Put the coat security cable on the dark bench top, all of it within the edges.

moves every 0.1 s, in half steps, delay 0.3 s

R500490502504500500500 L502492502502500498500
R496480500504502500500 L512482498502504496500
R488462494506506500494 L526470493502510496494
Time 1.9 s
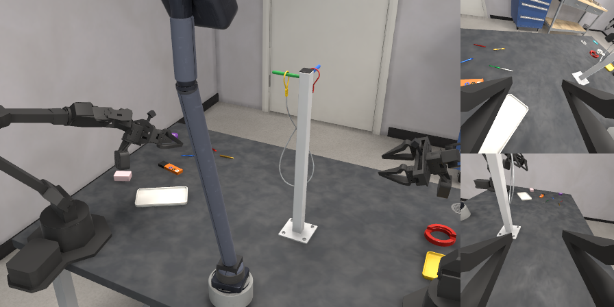C530 R590667528416537540536483592066 L458666556575558532552477418066

R476440491508510500500 L548448485504520492500
R466416487512512500496 L569428474506530488490
R458400485512514500500 L585412466508538486500
R454392483514514504496 L593404462508542484496
R450386483514512506500 L595402460508544482500
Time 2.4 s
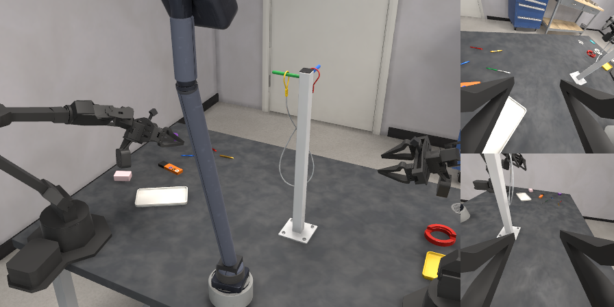C530 R588664527417537543539483590056 L462663554578556528546478414056

R446382483516510510496 L597402460508544480496
R444384485514508512500 L597404460508542478500
R442382487514506514496 L593406462508542478496
R442386489512504516500 L591408460507540476500
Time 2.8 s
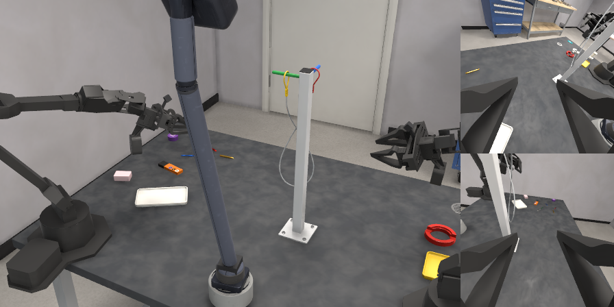C530 R581651525420534549546481587048 L475650549586549512524479405048

R440390489510504518496 L589410456507540474497
R440392489508502518500 L589410454509540472500
R438392489506500520496 L593410454509540472496
R436398491504498520500 L595412454509538470500
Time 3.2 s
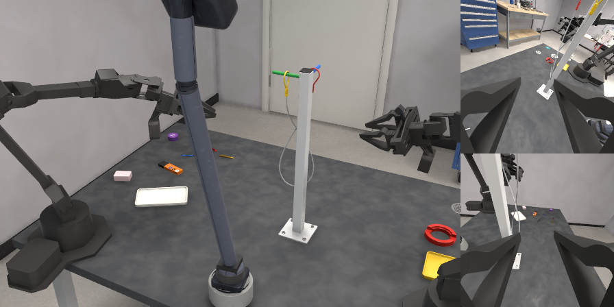C530 R573637524420527553550483585040 L489637543592540494501483402041

R434406495500496522497 L597418450509538470497
R434416499498494522500 L593422450509536468500
R434426505496494520500 L587426452507534468500
R444444511494494516500 L571436460505526472500
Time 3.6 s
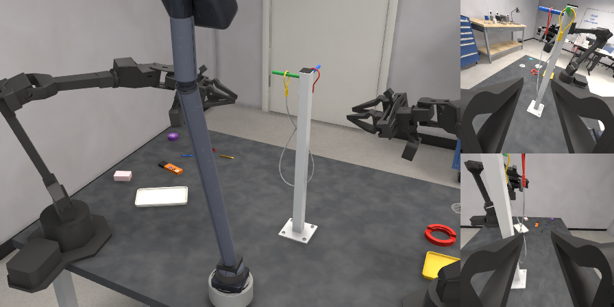C530 R565627524418521553552489585036 L501627537593529478481489403037

R456456511496496514500 L555448469504520478500
R470466509 L538460479
R482474506500498506500 L520470486502508490500
hold
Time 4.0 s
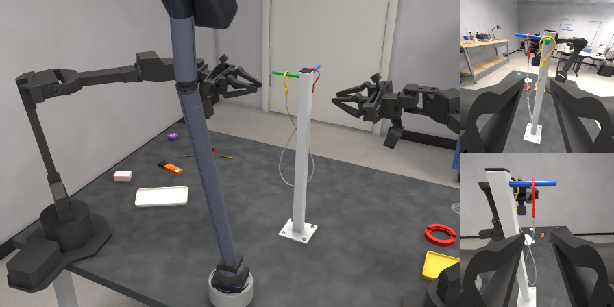C530 R555617524415514550550497587033 L514618530591517463463497407034

hold
L504482494
R488486506 L512486490500500496500
R478488512504500500497 L526492481502498496497
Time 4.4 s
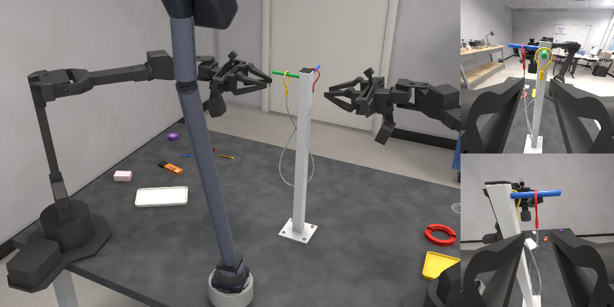C530 R552615525414512549549500587033 L519615528590513458458500409034

R466488521 L539496473
R461490527 L549498467
R457488527 L551498465500500496500
R458486523 L549496467
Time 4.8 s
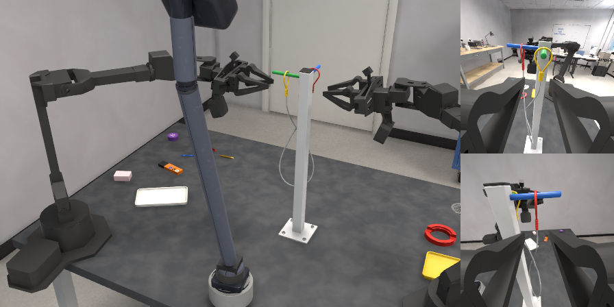C530 R550615526413512549549500587030 L521616527590513459458500409031

R466484519 L541492473
R474484513504500502470 L532488481500500496470
R484484508 L520484488
hold
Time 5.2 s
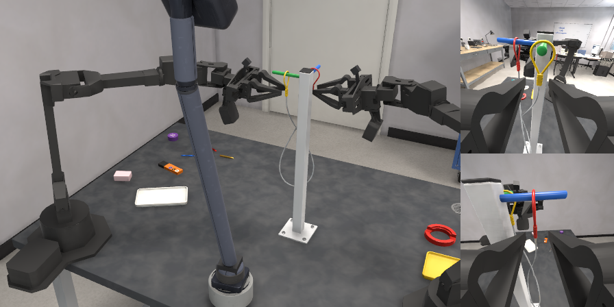C530 R545615530414513549549499587030 L528618523590513459458500409031

hold
hold
hold
hold
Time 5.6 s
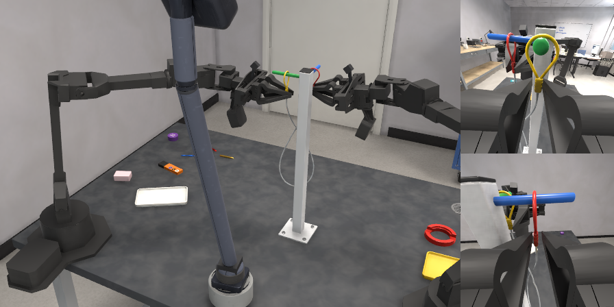C530 R542615531414513549549499587005 L532619520590513459458500409006

hold
R502480508502500502500 L486464500500500494500
R508474516 L472448503
R519474530 L452444509500500492500
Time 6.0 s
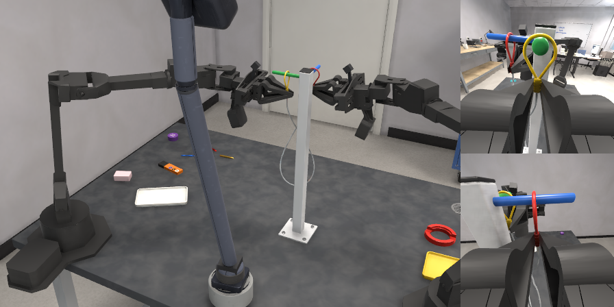C530 R542615531414513549549499587004 L532619520590513459458500409006

R527476543 L432444520
R531478555 L419450524
R533480559 L417458526
R531482555 L425460524
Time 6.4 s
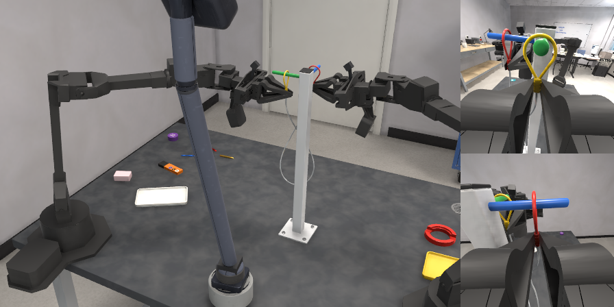C530 R543614533413513548549499587004 L530618521590514459458499409006

R525484545 L436460519
R517484530
R510484516504498502500 L468462503
hold
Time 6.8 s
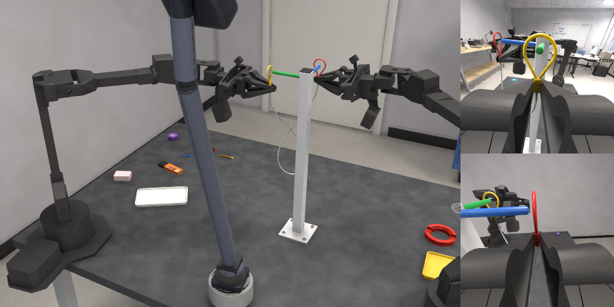C530 R547613541413513549549499587004 L521617525590513459458500409006

hold
hold
hold
R506486518502504498500 L492472516504496498500
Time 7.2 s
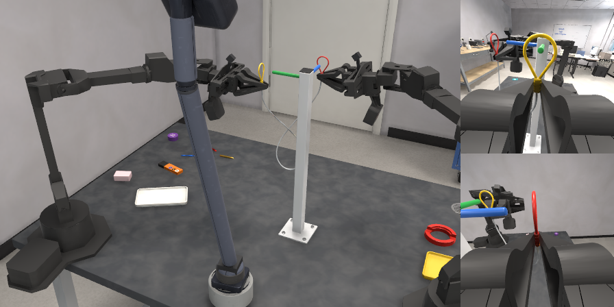C530 R549613545413513548548499588004 L518617527590513459458499409006

R513490538498508494500 L503482542504492504500
R525502567494514490500 L510492580504484512500
R538516591488520484500 L516512612502478520500
R550536599484524480500 L517534632503474526500
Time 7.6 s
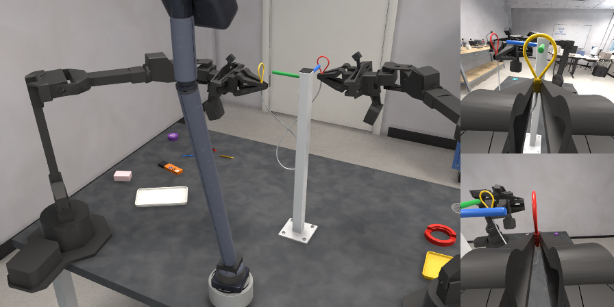C530 R549613545413514548548499587004 L518617528590514459459499409006

R558554595478528478500 L515550636503472532500
R562568581473528477500 L513564628503472536500
R563578565471530477500 L509574614501474538500
R561592545469528477500 L506584600501476538500
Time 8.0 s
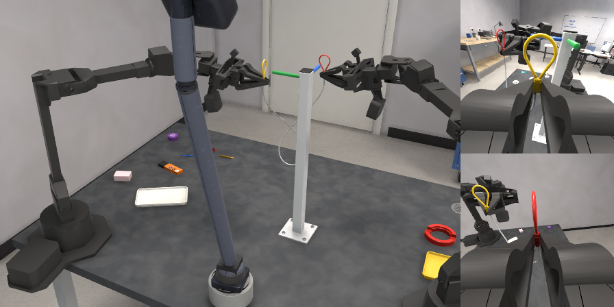C530 R555618558420525554557502582004 L520621544592526470470495405006

R561606529467528477500 L506590586501478538500
R560614521465528477500 L508594578501478538500
R558624517465528475500 L510596570501478538500
R552624515465528475500 L511600566501478538500
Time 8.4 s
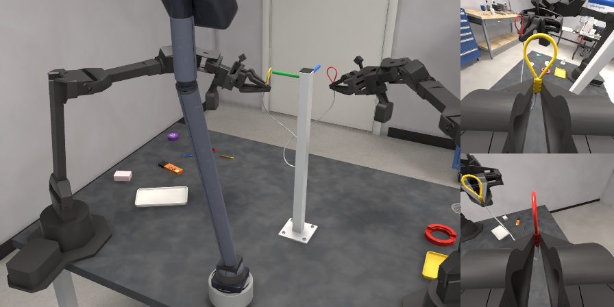C530 R564632567433545559569509572004 L522635561587545482485490402006

R546622513467526473500 L511604562503476538500
R540624513469526473500 L513610560505476540500
R538626513469526471500 L513614554507476540500
R536628517471524469500 L513618552509474538500
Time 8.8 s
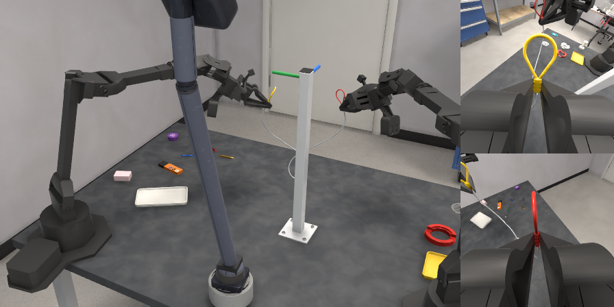C530 R572651569449564557580512558004 L523653572576564492500487401006

R534628521475524469500 L513622552511474538500
R531624525479520468500 L513622552513474536500
R525616529483518470500 L515622550513476532500
R523612528485514472500 L513614544513478528500
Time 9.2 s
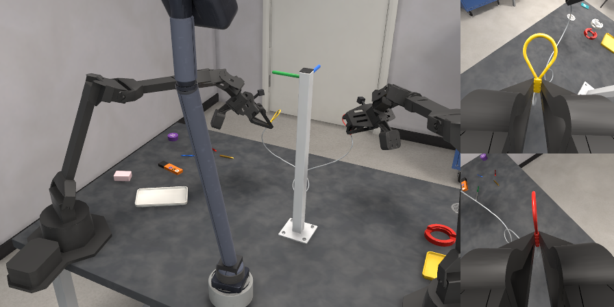C530 R579672571468581549589509544004 L524673581560580503517490402006

R521608526487512476500 L513604536511482524500
R515596524490508482500 L511588528508488518500
R508582522492506488500 L510574522506492514500
R502558520496502492500 L508552516504496508500
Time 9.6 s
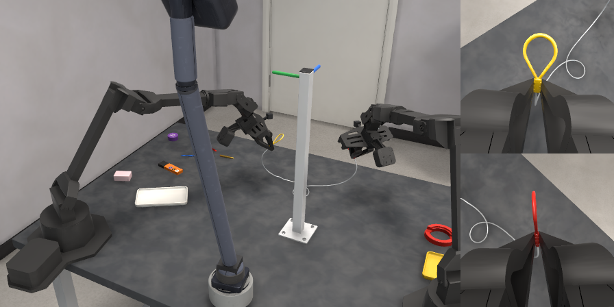C530 R584693574486590541594499534004 L525695588543589514532500405006

R500536516498500496500 L506530512502496504500
L506510506
hold
R496490512 L508486504
